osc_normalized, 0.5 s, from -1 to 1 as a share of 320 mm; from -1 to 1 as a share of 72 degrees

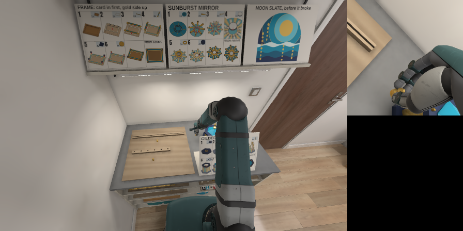R 622 -10 957, -13 -8 -99, 99 8 -14, 5, tips 16 37 124, 24 57 125, 6 58 125. Base. Camera 23 173 1706, 74 1 -68, 1 -100 0

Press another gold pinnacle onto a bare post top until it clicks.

[-0.075, -0.313, 0.082, -0.009, -0.034, -0.137, 1.00, 0.000, 0.000, 0.000, 0.000, 0.000, 0.000, 0.000, 0.000, 0.000, 0.000, 0.000, 0.000]
